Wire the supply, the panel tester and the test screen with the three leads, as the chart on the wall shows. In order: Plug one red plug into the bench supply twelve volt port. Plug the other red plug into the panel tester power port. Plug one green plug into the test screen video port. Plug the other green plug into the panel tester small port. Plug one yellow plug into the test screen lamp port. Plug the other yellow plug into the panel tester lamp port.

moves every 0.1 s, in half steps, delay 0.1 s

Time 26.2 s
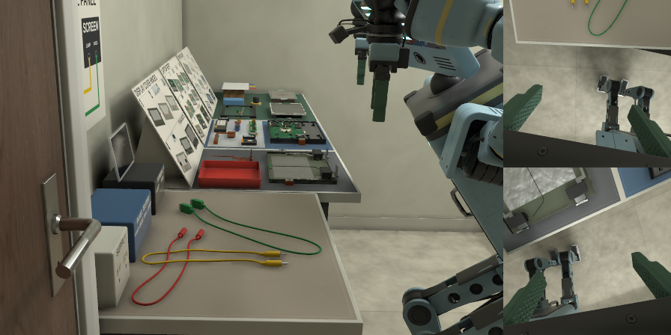C517 R583560668501600500518500598110e653516698 L558551502500600500518500598110e613522453

hold
E500491
E500471
E500451
E500447
E500462
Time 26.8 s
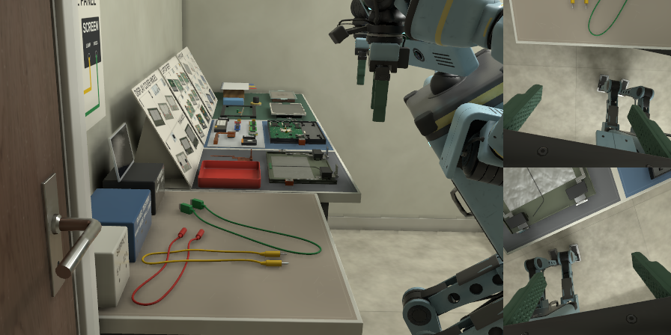C517 R583560668501600500518500598110e653516698 L558551502500600500518500598110e613522453

hold
hold
hold
hold
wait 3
B502503501
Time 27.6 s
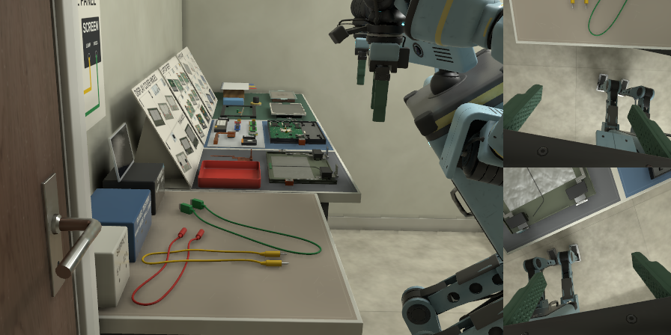C517 R583560668501600500518500598110e653516698 L558551502500600500518500598110e613522453

B506507503
B510512505
B514517507
B517521509
B520525511
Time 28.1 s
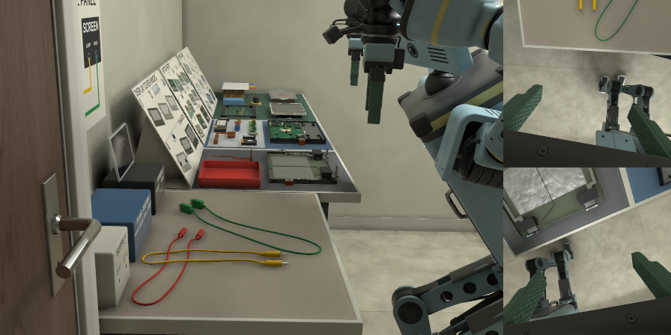C517 R575560662501600500516500599110e647516694 L554551495500600500516500599110e610522449

B523528513
B525531514
B527534515
B529536515
B530537516
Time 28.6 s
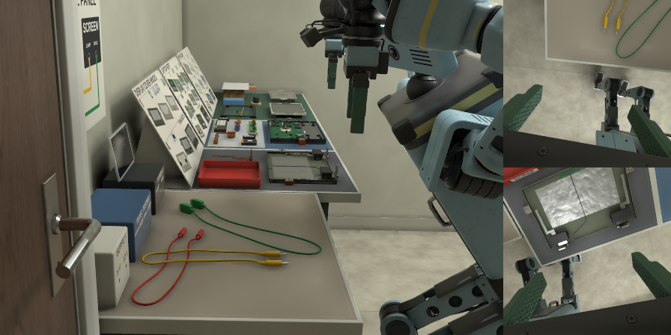C517 R555560644501600500511500599110e626516680 L542551476500600500511500599110e601522433

B530538516
B530538517
B529537516
B528535516
B527534515
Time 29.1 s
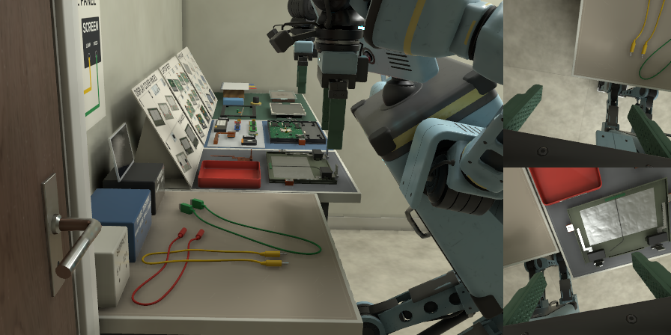C517 R531560620501600500505500600110e600516660 L529551451500600500505500600110e590522413

B525531514
B523529512
B521525511
B517521509
B513517507
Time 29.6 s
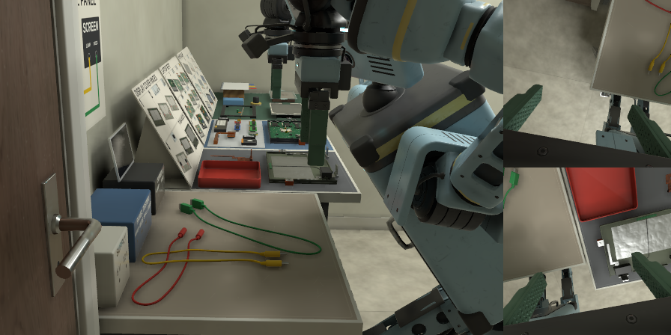C517 R514560600501600500500500600110e580516643 L520551432500600500500500600110e583522395

B510512505
B507507504
hold
hold
hold
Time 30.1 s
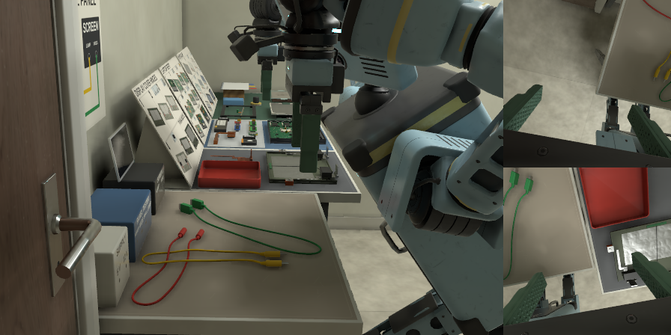C517 R509560594501600500498500600110e572516637 L517551426500600500499500600110e580522389

hold
hold
E498502
E481515
E453537
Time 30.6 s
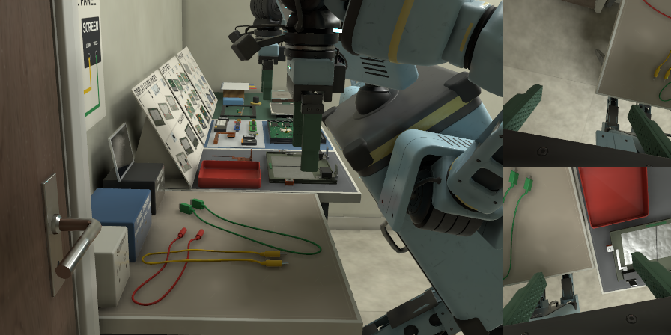C517 R509560595501600500499500600110e573516638 L517551426500600500499500600110e580522390

E424560
E409573
E416567
E443546
hold
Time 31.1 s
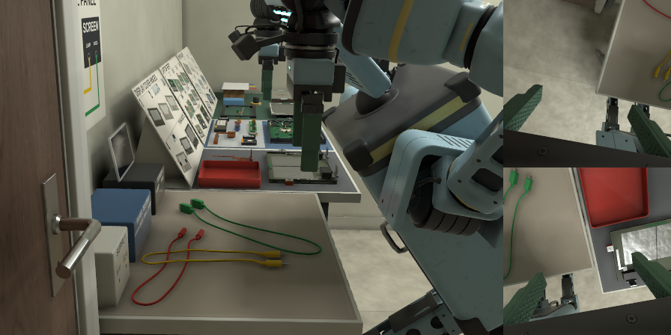C517 R509560595501600500499500600110e573516637 L517551426500600500499500600110e580522390

hold
hold
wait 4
L498500500
L494502500500498502500
L486506500498496506500
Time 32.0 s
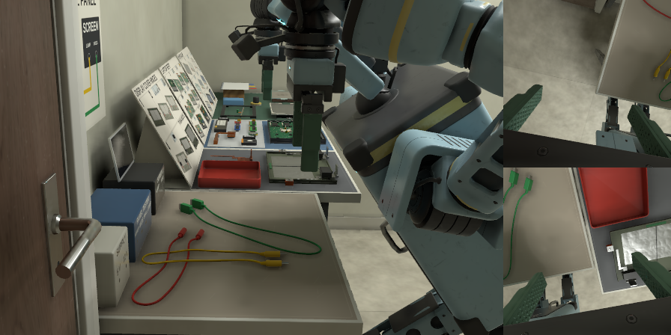C517 R509560595501600500499500600110e573516637 L517551426500600500499500600110e580522390

L478510500498494508500
L470512497498492512500
L462514497498492516500
L456516495498492518500
L448518495498490520500
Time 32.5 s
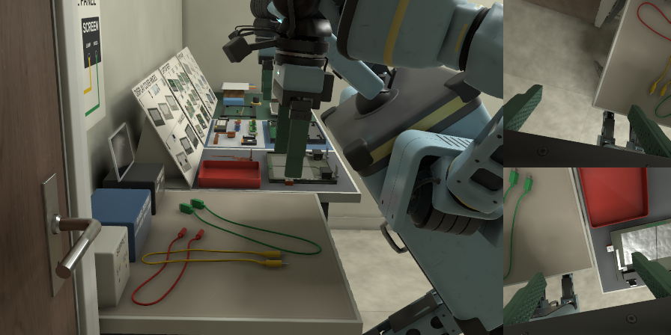C517 R509560595501600500499500600110e573516637 L510554426490600498493501600110e579522390

L442520495498490524500e494496504
L436520495496490526500
L434518497495490530500
L430516499497492532500
L426514499499496534500e492498502
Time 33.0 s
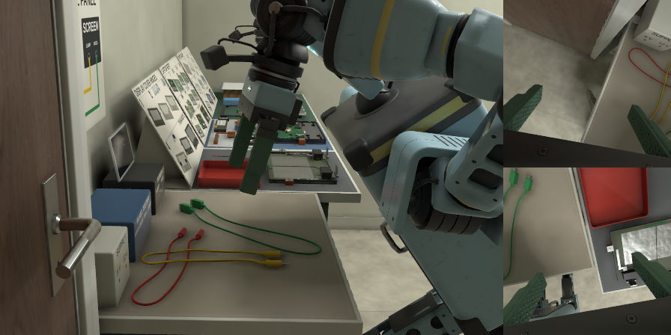C517 R509560595501600500499500600110e573516637 L494559425469595493483501599110e577521390

L424514503499498536500e492496504
L426510509499502538500e490498502
L428508515501506538500e488500502
L432506521503510538500e488500502
L435502531505514538500e486500500
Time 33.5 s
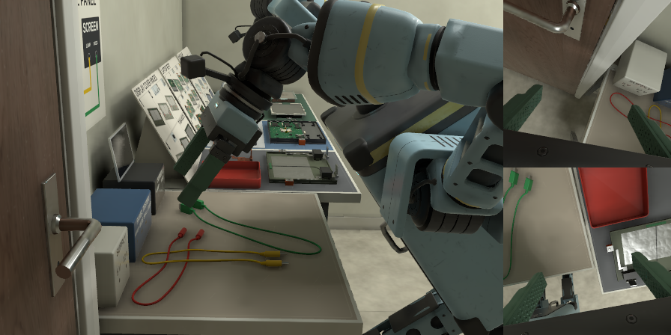C517 R509560595501600500499500600110e573516637 L474562426440580493483496598110e573520391

L439498539509516536500e486500500
L447490545515520536500e488504500
L453482549519522536500e490506496
L461474555525524534500e490508492
L471470558529528533500e490512492
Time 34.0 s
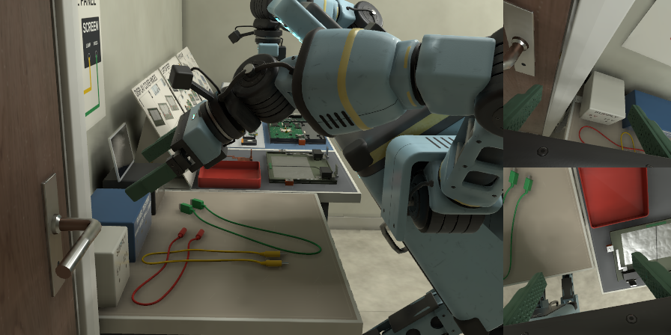C517 R509560595501600500499500600110e573516637 L458561437418556512502482598110e570520391

L483466558532530529500e492514490
L497466560532534523500e492514488
L509474560530538517500e490514488
L521484558528540510500
L533492557524542504500e492516490
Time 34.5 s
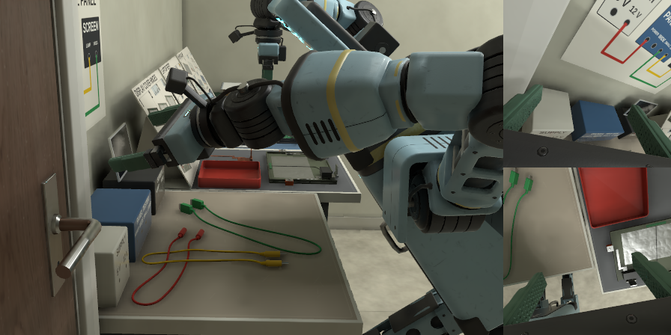C517 R509560595500600500499500600110e573516637 L455552453417527548536460584110e567523389

L545500553522544498500e492512492
L553510547518544492500e492512492
L559516541512544490500e492512492
L563522533508544486500e494512494
L566528525506542482500e494510494
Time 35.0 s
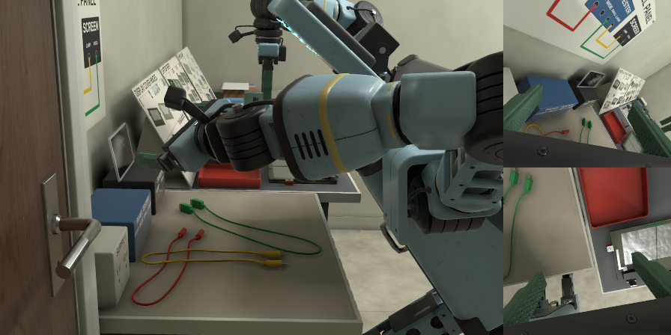C517 R509560595501600500499500600110e573516637 L468553466444517581563446555110e565527386

L566532517502538480500e494508496
L566532511500536480500e494508496
L566534505496534478500e494508496
L560534499494532478500e494508496
L554532495494528480500e494506496
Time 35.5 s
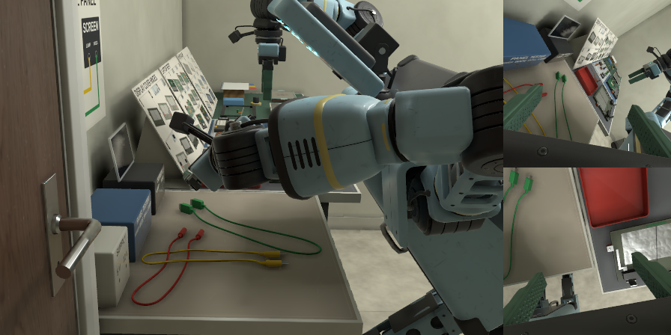C517 R509560595501600500499500600110e573516637 L486562471479523595567432531110e564530385

L550530491492524480500e494506498
L546526491492522482500e496504498
L538524489492518486500e496504498
L532520491492516488500e496504498
L524514490494512490500e496502500
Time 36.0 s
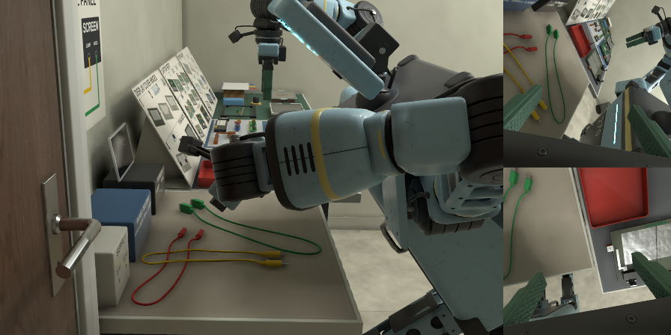C517 R509560595501600500499500600110e573516637 L499570468505531595560423522110e563532384

L518510492496508492500e498502500
L510506496498506496500e498500500
L504504500498502498500e498500500
hold
L500500500500500500500
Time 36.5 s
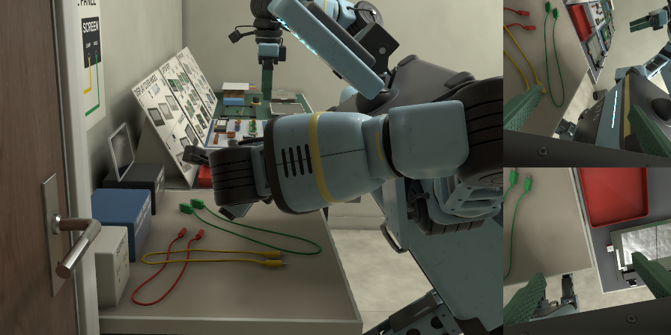C517 R509560595501600500499500600110e573516637 L503573467513533593556420521110e562532384

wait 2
L500498500
L498496500502498500500
L492492498506492500500
L484490498508488500500e510506494
L478486496510484500500e512504496
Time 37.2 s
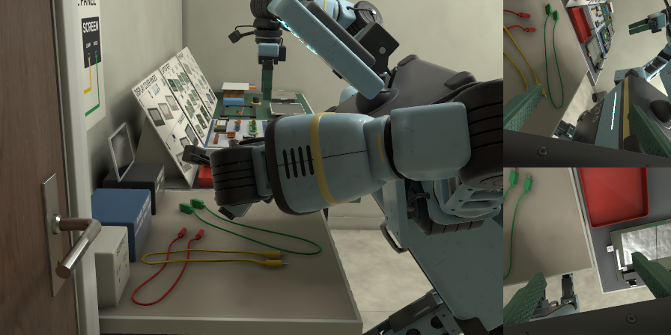C517 R509560595501600500499500600110e573516637 L502572467511532594556420520110e563533383

L474480494514480502500e516508492
L468476489518474500500e522514488
L462474485520470498500e524518486
L456474479520466498500e524522484
L452472473522462496500e528526482
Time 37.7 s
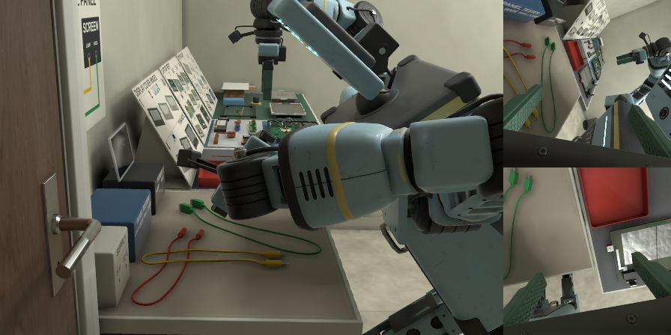C517 R509560595501600500499500600110e573516637 L494566464491518598552417520110e568536381

L449474465526460494500e526530482
L447480457528458490500e526534482
L445486451528456486500e526538482
L445494445528456484500e522544482
L447506441528456480500
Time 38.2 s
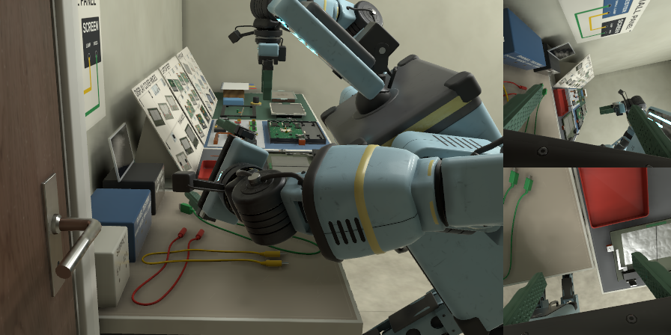C517 R509560595501600500499500600110e573516638 L480560454455498589538409517110e575544376

L449520441526458474500
L451536445527460470500
L455550453525464466500
L461564465519470464500
L464574479513478464500
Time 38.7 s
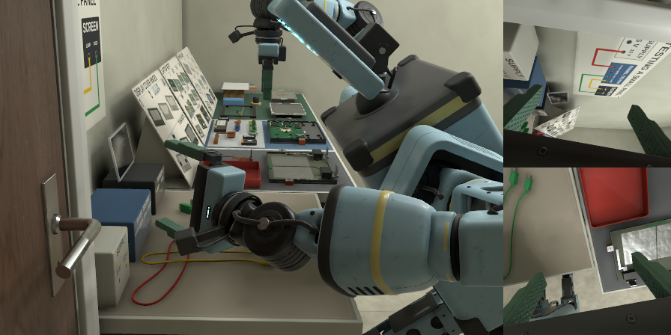C517 R509560595501600500499500600110e573516637 L467567439424494564510400502110e578558371

Re498500500 L468582499507486466500e472580492
L470584519499494468500
L469580541488506474500
L471578558478516480500e430572511
L475566574472524488500e420558519
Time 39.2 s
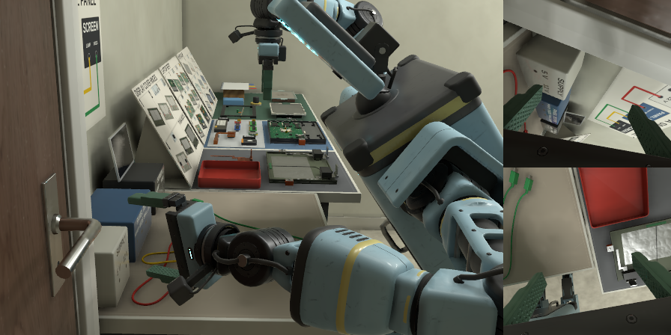C517 R509560595501600500499500600110e573516638 L458589441419517557479402499110e569579370

L477552584466532495500e414546525
L480546592462538501500e407540532
L484534598460542509500e405532540
L488528602460546513500e403522548
L494522604458550515500e403508554
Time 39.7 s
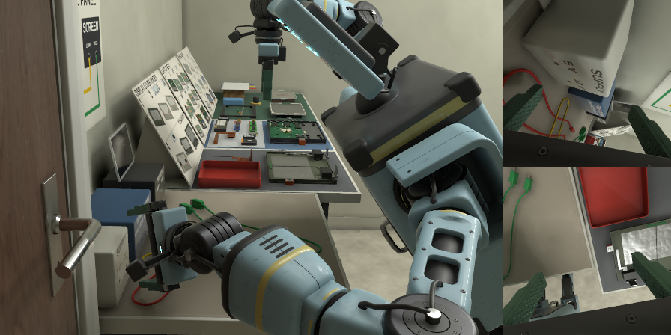C517 R509560595501600500499500600110e573516638 L452603464440539569483409537110e545592378

L502516602458554517500e405496558
L510512600458558521500e411488563
L518510596458560521500e415480569
L524506590458560523500e421470573
L529504582458562523500e429462573
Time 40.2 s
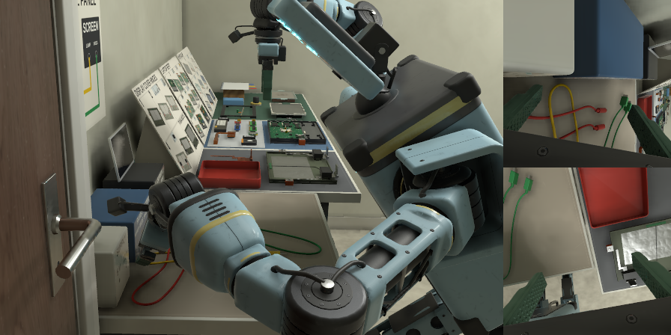C517 R509560595501600500499500600110e573516637 L453608492469560573526431568110e520591395

L531500575460562523500e435458577
L531500565462560521500e443454577
L533498557462558519500e453450573
L533496547462558519500e459448577
L531496539464556517500e469448569
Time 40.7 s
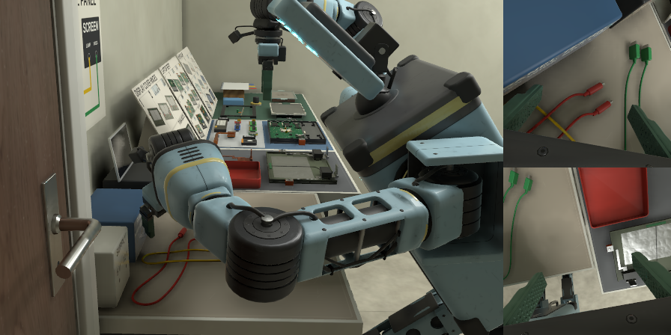C517 R509560595501600500499500600110e573516637 L462608512493582557575467558110e503579415

L527496530466552515500e475446570
L526494524468548513500e481452566
L524490520468544511500e487454562
L522492516470540509500e491458558
L518490512474536508500e495462550
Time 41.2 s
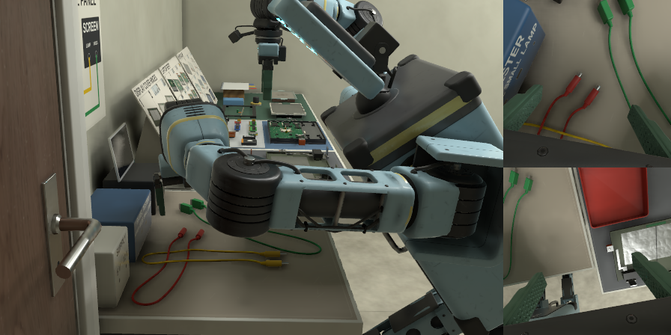C517 R509560595501600500499500600110e573516638 L470607520501596529597492521110e497566433

L516490508476532506500e497468546
L514490506478528506500e499470544
L512492504482524504500e501472536
L510492502484520504500
L506494502488514502500
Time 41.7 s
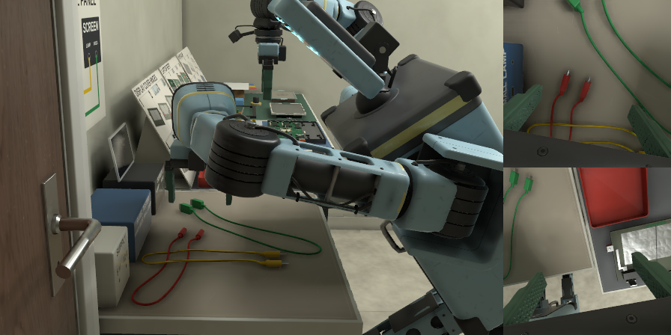C517 R509560595501600500499500600110e573516638 L474604522501600507600499492110e496557445

L504494502492510502500
L502498500494506502500
hold
hold
L496500500500500500492
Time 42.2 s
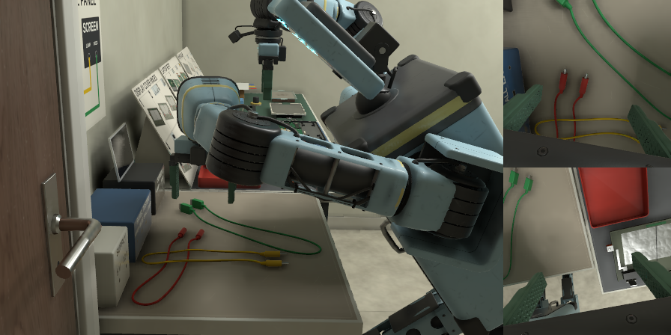C517 R509560595501600500499500600110e573516638 L475603523500600500599500484110e497555449

L492502502500500502474
L486504502
L482504500500500502470
L478506500500500504500
L478506500502500506475
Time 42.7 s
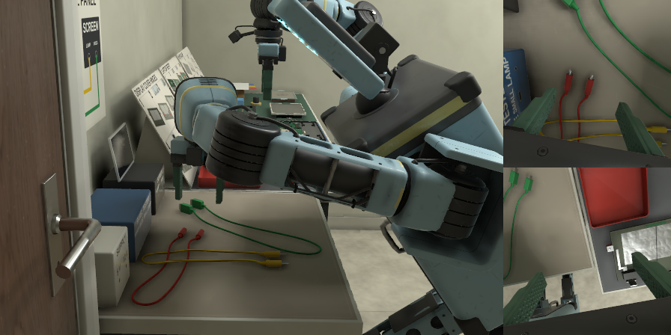C517 R509560595501600500499500600110e573516638 L472604523499600500599501484070e496555450

L478506500
L476508500500500504479
L478522500500500504500e498504506
L482540500500500504500
L490548500
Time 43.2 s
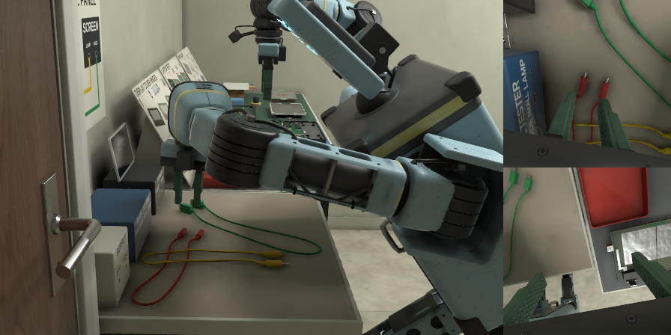C517 R509560595501600500499500600110e573516638 L466607523495600500599505484029e496557451

L496546500
L498526500
hold
hold
hold
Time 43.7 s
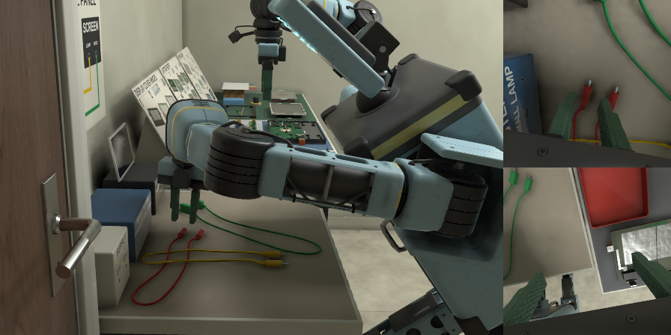C517 R509560595501600500499500600110e573516638 L465616523494600500598506484029e495561451

L498512496500500502495
L496526490
L498532492
L500530498
L500518500
